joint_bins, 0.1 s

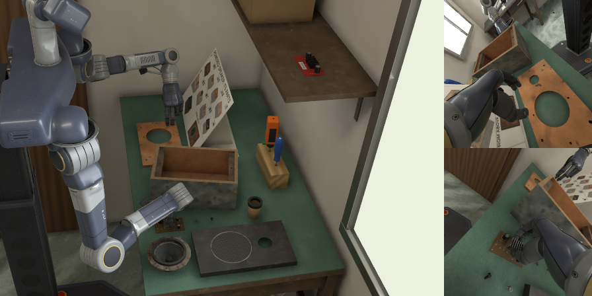R joints 55 20 -93 87 52 -65 -62, 349 -7 29, 0 0 -100, 1 100 0, 18, tips 14 30 124, 23 63 126, 6 63 125, -10 42 56, -22 42 51. L joints 70 59 -72 49 89 -98 -115, 413 449 122, 0 0 -100, 1 100 0, 54, tips 15 -12 124, 24 -81 125, 6 -81 125, -10 -40 66, -21 -39 59. Torso joints 701. Base. Camera 156 -1340 1415, 20 76 -62, 97 -22 6

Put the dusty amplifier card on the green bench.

128 128 128 128 128 128 128 12 127 118 131 129 134 130 128 133 130 128 128 128 128 128 128 128 128 128 128 128 128 128 143 128 128 128 128 128 128 128 128 128 128 128 128 128 128 128 128 128 128 128
